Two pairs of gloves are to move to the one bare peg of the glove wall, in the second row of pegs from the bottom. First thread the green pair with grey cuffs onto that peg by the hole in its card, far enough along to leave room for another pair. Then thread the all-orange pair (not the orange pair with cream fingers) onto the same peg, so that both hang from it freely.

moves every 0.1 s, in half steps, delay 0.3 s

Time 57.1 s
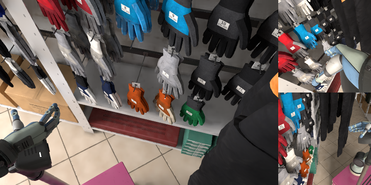C561 R426639317481537591598510516081t513490603i518589604m503590605r489590602l476588586e425693195

hold
R514500508498498500500
R536500519496494503500
R563506532495490507500
R579518541495488507500
R587532548495486507500
R582540545496486509500e564472494
R582550543498486509500e564476494
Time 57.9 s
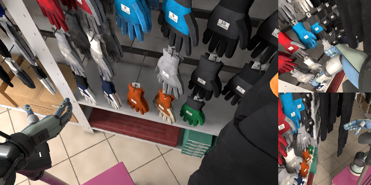C561 R436640322475539589597513521081t513490603i518589604m503590605r489590602l476588586e431690195

R578558542498488509500e556480493
R573562539498490509500
R571568539500490508500
R566572536502490508500
R564574534499492506500
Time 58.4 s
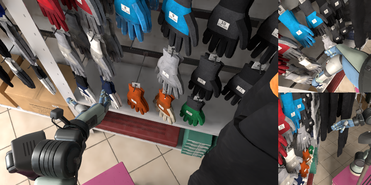C561 R458654334461539584592522532081t513490603i518589604m503590605r489590602l476588586e447683194

R562578535499494506500
R557578532501494506500
R555582530501494506500e553486508
R554584528501496506500e553486512
R552584526501498504500e546486517
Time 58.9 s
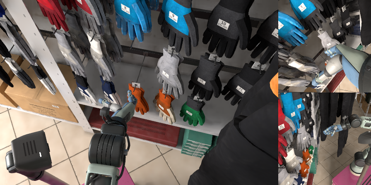C561 R476674344452536580587528540081t513490603i518589604m503590605r489590602l476588586e459679195

R550584525503500504500
R550588525
R549588523502502502500
R549586519502504502500
R548586517502506500500
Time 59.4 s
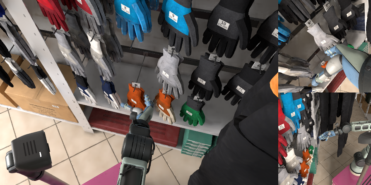C561 R491697351448532580585531543081t513490603i518589604m503590605r489590602l476588586e473675199

R548588517502508498500
R550588517502510498500
R552586514501510496500
R554584514503512493500
R557582511502516489500
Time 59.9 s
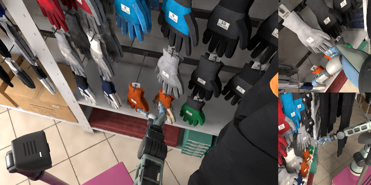C561 R505721357452530583587530539081t513490603i518589604m503590605r489590602l476588586e485671208

R561580508502518487500e494482583
R567576507501520485500
R569570507501520484500
R576564505502522481500
R582558504502524477500
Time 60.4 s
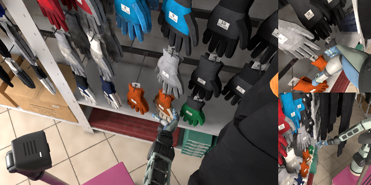C561 R522744360466532589594522528081t513490603i518589604m503590605r489590602l476588586e491667226

R584548504499526476500
R590542503499526476500
R584532502501522475500
R574524502500518478500
R555512499501514484500
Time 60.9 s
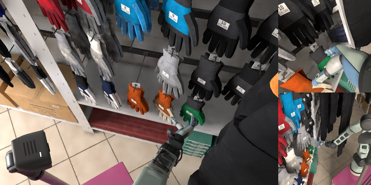C561 R544760362493536593600503507081t513490603i518589604m503590605r489590602l476588586e488665256

R535504499500510490500
R514502499
R504500499500502498500
hold
hold
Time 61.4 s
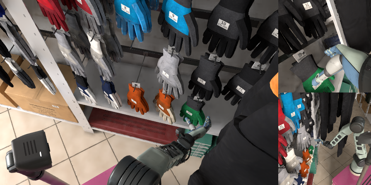C561 R561765362511535593599487493081t513490603i518589604m503590605r489590602l476588586e489669277

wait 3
R496496499
hold
hold
R500498502t500501500i500499500m500499500r500499500
R514498518502492500500t500505501i500495501m500495500r500495500l500497502
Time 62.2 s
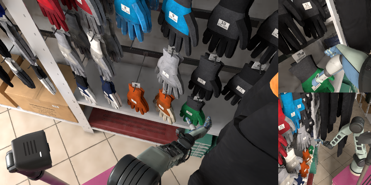C561 R561765362511535593599487493081t513490603i518589604m503590605r489590602l476588586e489670277

R528500537502484500500t500504501i500494501e510514541
R532500551500480500500t500508501i500493501m500495500r500495500l500497502
R530500557500478500500i500494500m500495500r500495500l500496502
R514498552500478500500t500505500i500495500m500495500r500495500
R495498546500476500500t500504500i500496500m500495500r500495500l500497502
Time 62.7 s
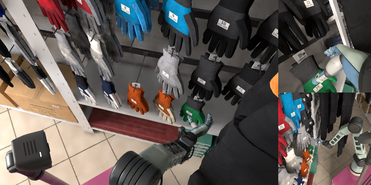C561 R564765366506535594599487499080t513493604i518585605m503586605r490586602l476586587e490671282

R487498535500480500500t500504500i500495500m500495500r500495500
R487498525500486500500t500505500m500495500r500495500l500497501
R490496512t500505500i500496500m500495500r500495500l500495502
Rt500504500i500495500m500495500r500495500l500494502
Rt500504500m500495500r500495500l500495501
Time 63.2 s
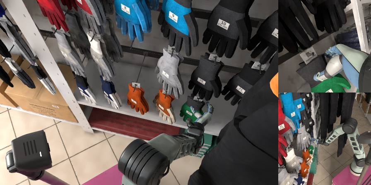C561 R566766380487535593597487519064t513501605i518576605m503579605r490579602l476581589e495675290

Rt500504500i500495500m500495500r500495500l500496500
Rt500504500i500495500m500495500r500495500l500499499
Rt500504500i500495500m500495500r500495500l500501499
Rt500504500i500495500m500495500r500495500l499502498
Rt500504500i500495500m500495500r500495500
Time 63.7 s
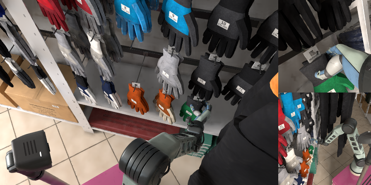C561 R565766382484535592597487522051t513507605i518570605m503571605r490571602l477570593e496675291

Rt500504500i500495500m500495500r500495500
Rt500504500i500495500m500495500r500495500l500498499
Rt500505500i500494500m500495500r500495500l500495500
Rt500505500i500494500m500495500r500495500l500494500
Rt499500500i500494500m500495500r500495500l500494500
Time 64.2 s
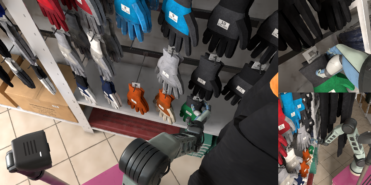C561 R565766382484535592597487522038t513513605i517562605m504564605r490564602l477570592e496675291

Rt500499500i500494500m500495500r500495500l500494500
Ri500500499m500495500r500494500l500494500
R498498500m500495500r500494500l500495500
Ri500502500m500495500r500494500l500495500
Rt499503500m500499500r500499500l500494500
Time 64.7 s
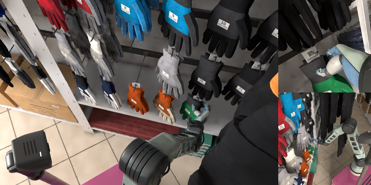C561 R565766382484535592597487522029t513514605i517554606m504556605r490557602l477562591e496675291

Rt500512498i500496499m500499499r500498499l500493500
Rt500521496i500492498m500498498r500497499
R500498498t501525494i500489497m500495498l501499500
R503494495501500494500t500521494m500494497l501499500
R506490491502500489500t500521494i499489496m500491497r501496499l501498500
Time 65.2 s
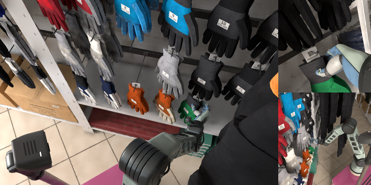C561 R565766382484535592597487522027t514514605i517555605m504552606r489552603l476554592e496675291

R503490485502500491500i499488496l500498500
R498494478501500496500
R492492471502504498500t500521494i500490497m501494498l500499500
R490490467500508498500
R487490464500512500500
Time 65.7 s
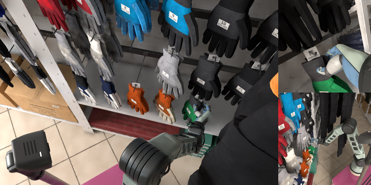C561 R566765380486535592596481522020t514519605i517552605m503551605r490550602l477551592e496675291

R486488462500514500500
R482488459500518500500
R475488456500522500500
R464482452498524500500t501523493i500490497m500493498l500498500
R457478449492522502500
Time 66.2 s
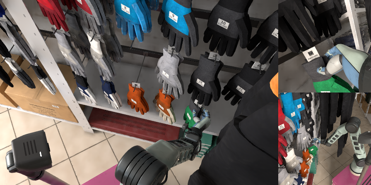C561 R563763371494535593597480514019t513519604i517551605m504550605r490549602l477550592e493672283

R454472454482516503500
R450464461473510505500
R437452470477502507500
R422440479489496504500i499490496r500497499l501498499
R419434493500492500500e516506393
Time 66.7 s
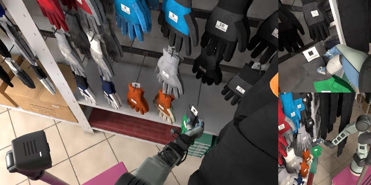C561 R555759359512542590598481496017t513520604i518550605m503549605r490549602l477549592e488666261

R422434507510488498500
R426436519520486496500
R430438526524484495500
R430436528520482496500l500501500
R428432528512480498500
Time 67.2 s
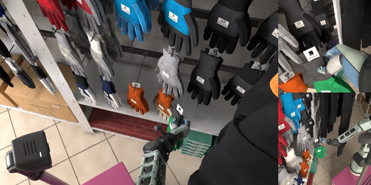C561 R535744355507548587599484501016t513521604i517549604m503548605r490548602l477548591e491666230

R428430526506478499500
R427430524502478500500e513506471
R427430524500478500500
R428430526500478500500
R433430532502480500500
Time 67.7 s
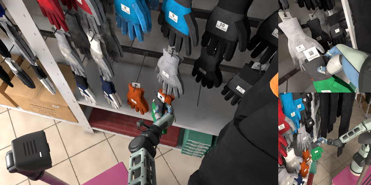C561 R515726362493536593597480515015t513522604i517549604m503548604r490548602l477549591e492667223

R440432536500480500500
R450436545500480500500
R458438547500482500500t502519494
R468446545500486500500
R473456540502488500500t502521494i500489497m500493499e500494529
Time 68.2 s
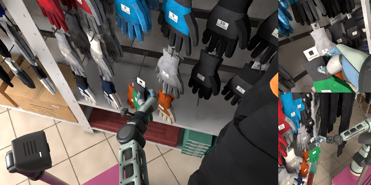C561 R497707371475536590592480534014t513522604i517549604m503548604r490548602l477549591e493668220

R483470526502490502500
R489482514
R495490505500498500500
hold
hold
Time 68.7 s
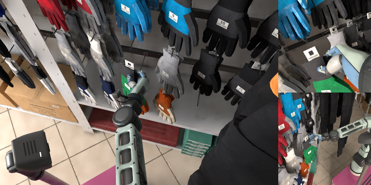C561 R488695381463535586587480545013t513522604i518548605m503547605r490547602l477549591e491667227

hold
hold
hold
hold
hold
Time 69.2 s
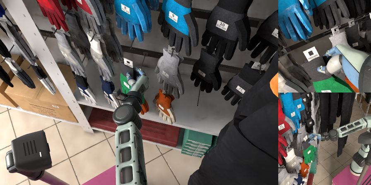C561 R488694382462535586587480546013t513522605i518548605m503547606r490547602l477549591e491666227

hold
hold
hold
Rt502521493m501494497r499500500
hold
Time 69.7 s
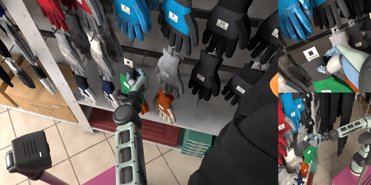C561 R488694382462535586587480546013t513522605i518548605m503547606r490547602l477549591e491666227

hold
R498498500
hold
Rt503521493i499489495r501498499
hold
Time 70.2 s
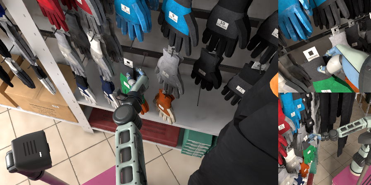C561 R488694382462535586587480546013t513522605i518548605m503547605r489548602l477549591e491666227

hold
hold
hold
R498474498r500500501
R498450500500500502500
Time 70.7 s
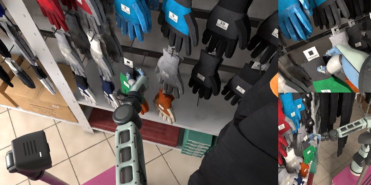C561 R488694382462535586587480546012t514522605i518547605m503546605r490547601l477549591e491666227

R502446508
R503458518r500498499
R504476522
R505490526
R505500526
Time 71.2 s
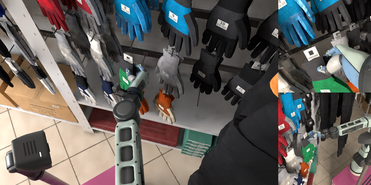C561 R488686383462535586587481546012t514522605i518547605m503546605r490547602l477549591e489666227

R505504524
R507506523
R507506525
R505504524
R504504522
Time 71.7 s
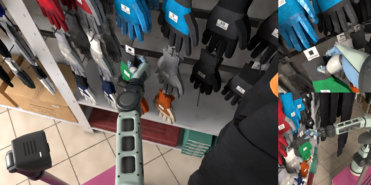C561 R490684390462535586587481546012t514522605i518547605m503546605r490546602l477549591e488666233

R502500512
hold
hold
hold
hold
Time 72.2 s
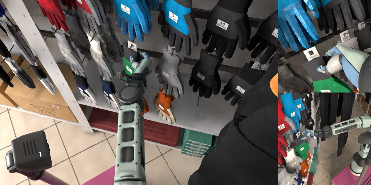C561 R491685395462535586587481546012t514522605i518547605m503546605r490546602l477549591e486665239

R498498500
hold
R499498506502502500500
R502500520502506498500
R505500536500508498500
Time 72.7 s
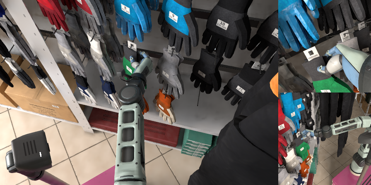C561 R491685396462535586587481546012t514522605i518547605m503546605r490546602l477549591e486665239

R509498545500508500500t501522492
R512498553502508500500
R515498556
R515496558500504500500
R515496556
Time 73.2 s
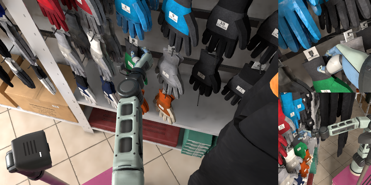C561 R493685403467535588589480542012t514522605i518547605m503546605r490546602l477549591e485665247

R512498549500502500500
R507498533
R504498520
hold
hold
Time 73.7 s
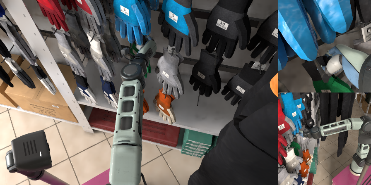C561 R497686418470535589590480538012t513522604i518547605m503546605r490546602l477549591e483666262

hold
hold
hold
hold
hold
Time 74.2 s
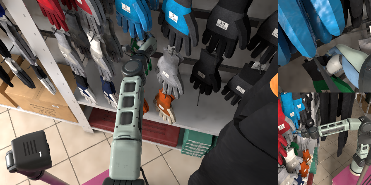C561 R498686421470535589590480538012t513523604i518547605m503546605r490546602l477549591e482667265

hold
hold
hold
hold
hold
